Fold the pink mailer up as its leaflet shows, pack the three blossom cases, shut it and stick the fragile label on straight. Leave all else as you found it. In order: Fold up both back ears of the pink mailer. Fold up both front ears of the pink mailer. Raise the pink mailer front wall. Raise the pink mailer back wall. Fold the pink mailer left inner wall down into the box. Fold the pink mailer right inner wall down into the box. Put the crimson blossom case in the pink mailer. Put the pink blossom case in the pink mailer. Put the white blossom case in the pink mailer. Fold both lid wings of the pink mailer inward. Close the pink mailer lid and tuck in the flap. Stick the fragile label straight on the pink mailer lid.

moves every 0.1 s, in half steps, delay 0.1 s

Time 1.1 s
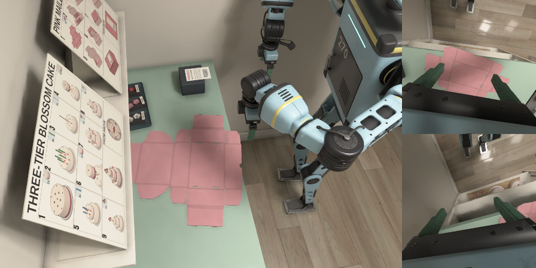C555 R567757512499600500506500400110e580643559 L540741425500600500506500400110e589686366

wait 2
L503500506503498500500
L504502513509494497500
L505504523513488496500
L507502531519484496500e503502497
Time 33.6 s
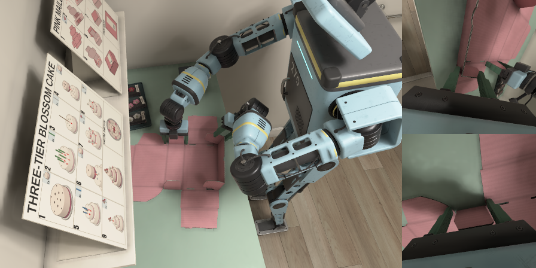C555 R470795444500600500600500496079e520719497 L515779437447585502415447503041e533715360

L483518475518508472500e518482437
L486518483522510474500
L488516490525512474500
L489518494528510474500
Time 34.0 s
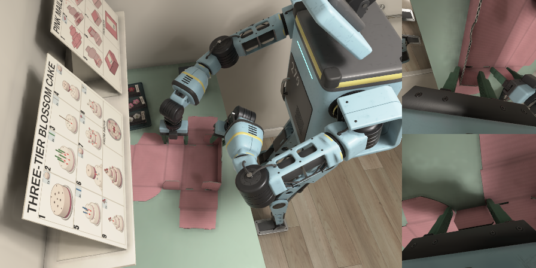C555 R470795443500600500600500494079e520719497 L513782433466592517406465503041e538713347

L490516495528508474500
L492514497528506474500
L492514500528504474500
L493514498528504474500
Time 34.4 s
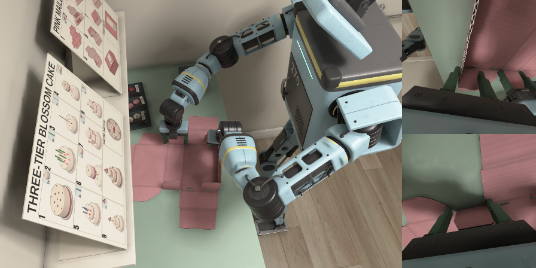C555 R470795443500600500600500494079e520719497 L512784432484592535402482503041e541713342

L493510498526502475500
L493506498517500486500
L496504498507500496500
L497500500501500499500
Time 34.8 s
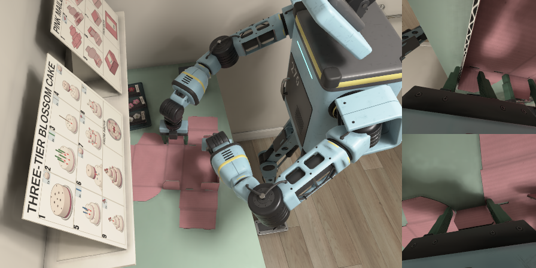C555 R470795443500600500600500494079e520719497 L512786432499586551400497503041e544715338

hold
hold
L504504499506500497460
L511504500510500493500
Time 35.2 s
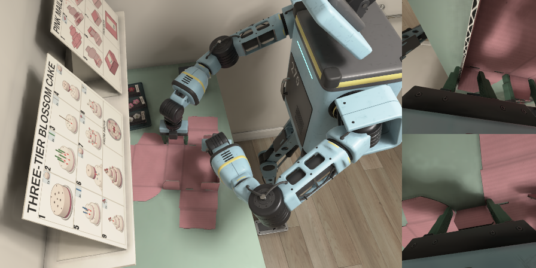C555 R470795443500600500600500494079e520719497 L512786432499586552400497503041e545716338

L516504499509500495500
L516504499
L511508498
L503510497
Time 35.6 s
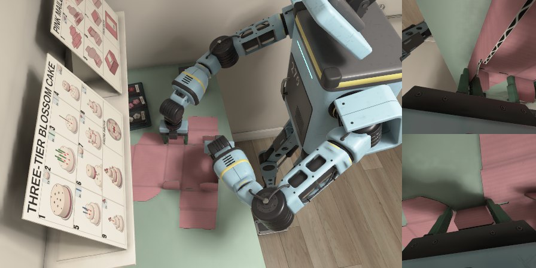C555 R470795443500600500600500495079e520719497 L515787432501583556400500503003e547717336

L503510497
hold
hold
R503498503503496509500
R507480504502496517500e487486548
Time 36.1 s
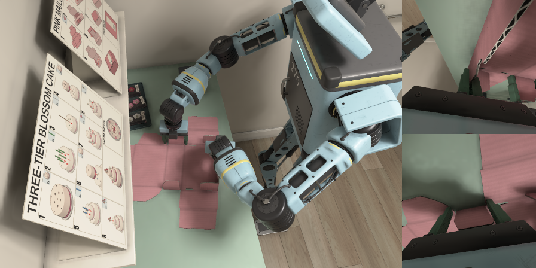C555 R470795443500600500600500495079e520719497 L515787432501583556400498504003e547717336

R511474503
R514478501499500501500
R516490499499500493500
R516490499499500490500
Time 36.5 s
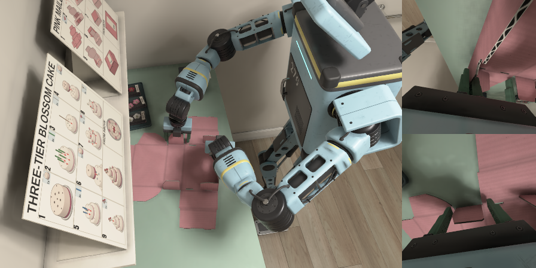C555 R472790444493600500600507496080e518717505 L515787432501583556400499504003e547717336

R520480498500500489500
R528474498500500489500
R535472497
R541476497
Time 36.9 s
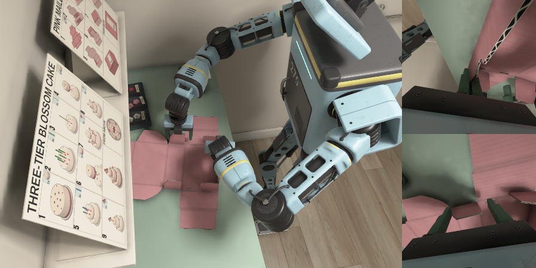C555 R475786444498600500600502495082e518715506 L516787432502583556400500504003e547717336

R544480497496498496500
R547486497492498494500
R550494498492498494500
R554500496493498493500
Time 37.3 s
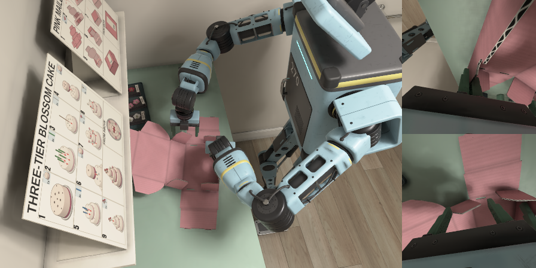C555 R481779444497600497600503495082e517714513 L516787432503583556400500504003e547717336

R555506498493498493500
R554514499
R548520499497500491500
R543524499
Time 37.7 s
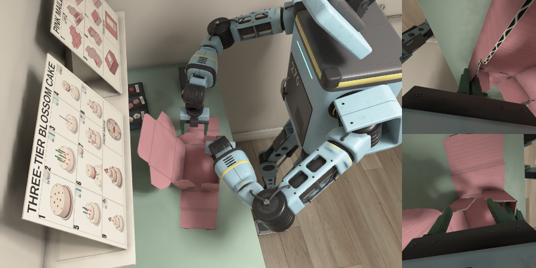C555 R492777443496600491600504496080e519715520 L516787432502583556400500504003e547717336

R534526501e503508503
R524524502e501506499
R510522502
R504522502
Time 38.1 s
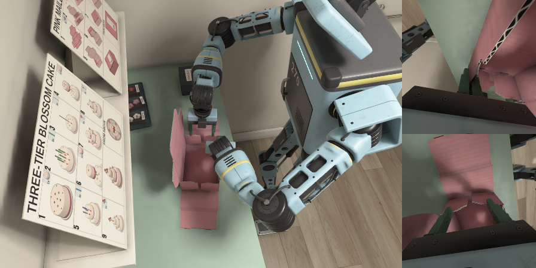C555 R497779442497599490600503496078e519716521 L516787432502583556400500504003e547717335

R501522501
R501524501
hold
R500524503
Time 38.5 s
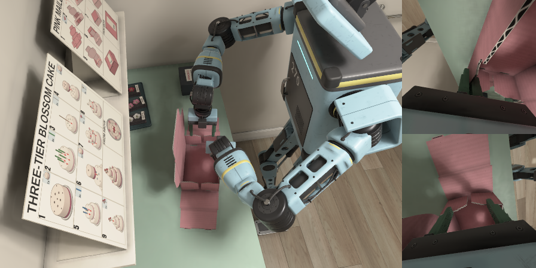C555 R497779442497600490600502496078e519716521 L516787432502583556400499504003e547717336

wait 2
L494510500499498499540
L494510500499498499540
L494510500499498499540
L499504501500498500531
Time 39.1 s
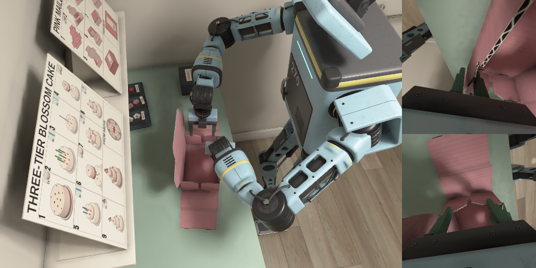C555 R498779442498599490600502496079e519716521 L516788432502583556400500504027e547717336

hold
hold
L498480486
L497444462e511460462
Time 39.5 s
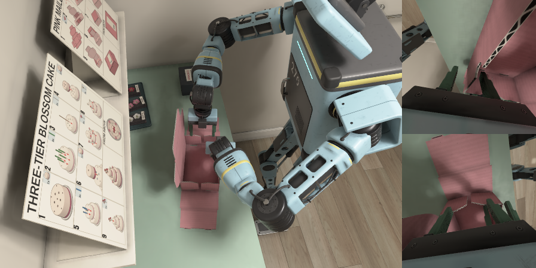C555 R498779442498599490600502496079e519716521 L516786431501583556400500503051e548717335

L494430440499494499500e522448447
L493446430495484494500e530454447
L491468429492474491500
L490484430490470490500
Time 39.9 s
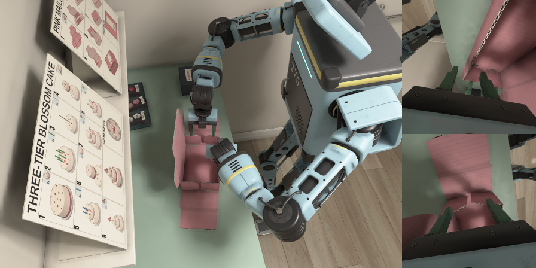C555 R498779442498599490600502496079e519716521 L515775419499585553400502495051e552709326

L491496432489468488500
L493498433489466488500
L493498433490466490500
L491498432489466491500
